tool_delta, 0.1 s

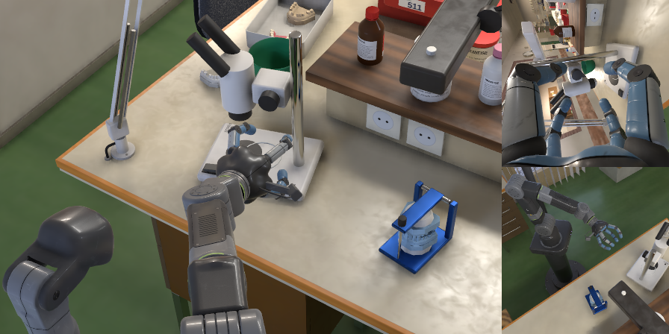R -37 1041 1079, 34 36 87, -77 63 4, 79, tips 0 -48 147, 48 0 147, 0 48 147, -48 0 147. Camera 1295, -4 70 71, 100 6 0

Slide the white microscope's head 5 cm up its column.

R497504509502497500501t500500501i500500500m500501500r499500500
